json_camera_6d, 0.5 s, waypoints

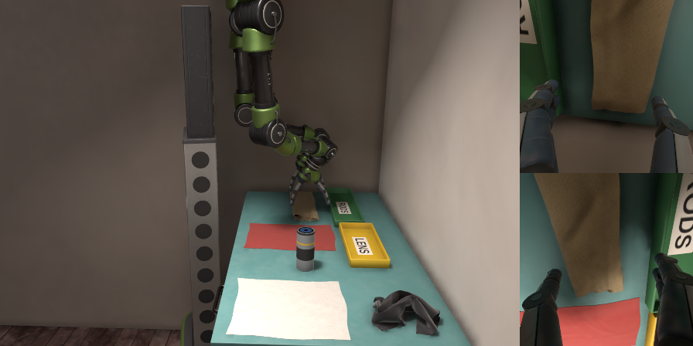R 207 118 1830, 7 96 28, 100 -5 -8, 126, tips 0 -75 146, 12 74 147, -12 74 147. L 215 62 2016, 8 96 28, -99 6 8, 126, tips 0 75 146, 12 -74 147, -12 -74 147. Base. Camera 1491, -1 -96 -28
{"right": {"position": [0.207, 0.118, 1.830], "rotation": [0.060, -0.285, 0.957, 0.996, -0.051, -0.078], "gripper": 0.126, "thumb": [0.000, -0.075, 0.146], "index": [0.012, 0.074, 0.147], "middle": [-0.012, 0.074, 0.147]}, "left": {"position": [0.215, 0.062, 2.016], "rotation": [-0.062, 0.284, -0.957, -0.995, 0.060, 0.082], "gripper": 0.126, "thumb": [0.000, 0.075, 0.146], "index": [0.012, -0.074, 0.147], "middle": [-0.012, -0.074, 0.147]}, "base": [0.000, 0.000, 0.000]}

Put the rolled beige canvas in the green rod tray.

{"right": {"position": [0.189, 0.123, 1.836], "rotation": [0.060, -0.285, 0.957, 0.997, -0.030, -0.072], "gripper": 0.126, "thumb": [0.000, -0.075, 0.146], "index": [0.012, 0.074, 0.147], "middle": [-0.012, 0.074, 0.147]}, "left": {"position": [0.197, 0.069, 2.018], "rotation": [-0.061, 0.282, -0.958, -0.995, 0.056, 0.080], "gripper": 0.126, "thumb": [0.000, 0.074, 0.145], "index": [0.012, -0.074, 0.146], "middle": [-0.012, -0.074, 0.147]}, "base": [0.000, 0.000, 0.000]}
